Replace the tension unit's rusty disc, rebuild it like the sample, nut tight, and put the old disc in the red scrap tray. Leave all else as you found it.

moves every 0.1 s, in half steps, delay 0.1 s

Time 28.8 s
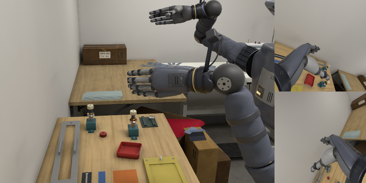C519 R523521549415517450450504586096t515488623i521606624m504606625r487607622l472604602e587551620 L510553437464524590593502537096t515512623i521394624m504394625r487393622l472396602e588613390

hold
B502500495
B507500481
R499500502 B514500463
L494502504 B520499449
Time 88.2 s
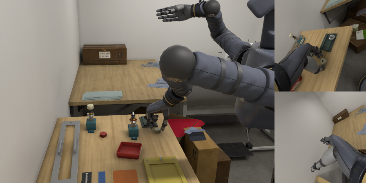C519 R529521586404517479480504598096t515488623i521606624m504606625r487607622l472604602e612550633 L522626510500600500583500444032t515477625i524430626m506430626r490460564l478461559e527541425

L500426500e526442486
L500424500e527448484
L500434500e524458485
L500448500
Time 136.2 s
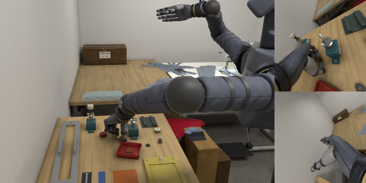C519 R530521586404517479480504598096t515488623i521606624m504606625r487607622l472604602e612550633 L483636496498600504552505415010t518472606i518436608m506456574r490460566l478461559e529557407

Lt500497500i501505500
Lt500496500i500505500
Lt500496500i500505500
Lt500499499i500502499
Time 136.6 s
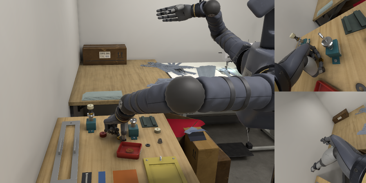C519 R530521586404517479480504598096t515488623i521606624m504606625r487607622l472604602e612550633 L483636496497600504552505415006t517470607i518441609m506456574r490460566l478461559e529557407

Lt501498498i501503497m500500497r500500497l501499498
hold
Lm500500497r500500497l501500497
Lt499498498m500500497r500500497l500500498
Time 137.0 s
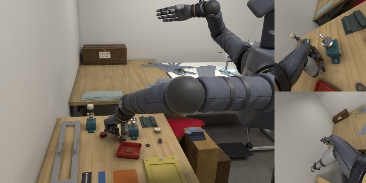C519 R529521586404517479480504598096t515488623i521606624m504606625r487607622l472604602e612550633 L483636496498600504552505415006t518469607i518440608m506456571r490460564l479460558e529557407

hold
L500498500t499498499m500500497r500499498l500499498
hold
L500496500
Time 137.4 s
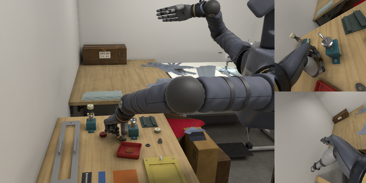C519 R530521586404517479480504598096t515488623i521606624m504606625r487607622l472604602e612550633 L483636496498600504552504415006t518469607i518440608m506456568r490459561l478460555e529557407

L502496501m500500499r500499498l500500499
L502494501
L500486500
L500474500
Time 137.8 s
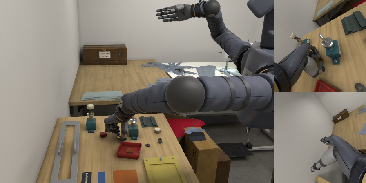C519 R530521586404517479480504598096t515488623i521606624m504606625r487607622l472604602e612550633 L483635496498600504552504415006t518469607i518440608m507456567r490459559l478460554e530557407

L500458500
L501442498
L500422500e511464491
L504410501e513458492
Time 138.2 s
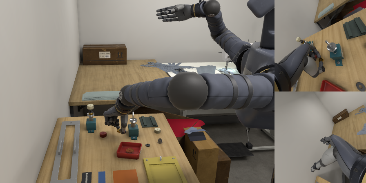C519 R529521586404517479480504598096t515488623i521606624m504606625r487607622l472604602e612550633 L483624496497600504552505415006t518469607i518440608m507456567r490458559l478460554e531551405

L521412513e514454496
L539426528
L555458538
L558492541
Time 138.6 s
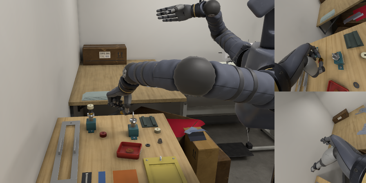C519 R530521586404517479480504598096t515488623i521606624m504606625r487607622l472604602e612550633 L489606500497600504552505415006t518469607i518440608m507456567r490458559l478460554e534542405

L541514529
L519524513
L506518502
hold
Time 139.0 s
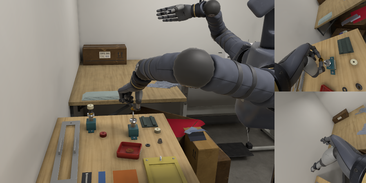C519 R530521586404517479480504598096t515488623i521606624m504606625r487607622l472604602e612550633 L497610505498600504552504415006t518469607i518440608m507456567r490458559l478460554e533542408

hold
hold
L500502500
L498504499
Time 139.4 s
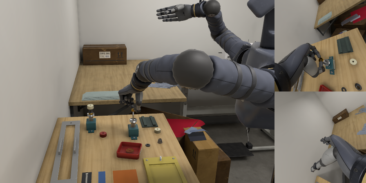C519 R530521586404517479480504598096t515488623i521606624m504606625r487607622l472604602e612550633 L497610505498600504552505415006t518469607i518440608m507456567r490458559l478460554e533542408

L498508499
L500510500
L500512500e498498506
L500514500
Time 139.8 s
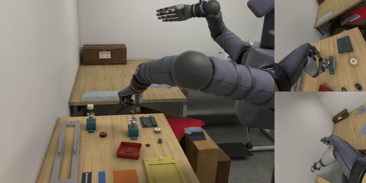C519 R530521586404517479480504598096t515488623i521606624m504606625r487607622l472604602e612550633 L497612505498600504552505415006t518469607i518440608m507456567r490458559l478460554e532542408

L500522500
L500532500
L500532500
L500526500
